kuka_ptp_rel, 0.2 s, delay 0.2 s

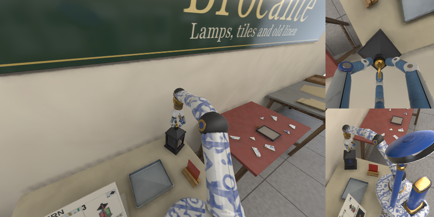R joints -5 45 20 61 -14 76 -52, 620 157 262, 0 0 -100, 25 97 0, 34, tips 0 -26 146, 20 12 146, -22 12 147. Torso joints 585. Base. Camera 27 165 826, 80 13 -58, 16 -99 0

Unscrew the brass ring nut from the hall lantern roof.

PTP_REL {A1 -1.25, A2 -0.48, A3 -2.81, A4 0.55, A5 2.14, A6 -0.59, A7 12.88}
GRIP(34.3)
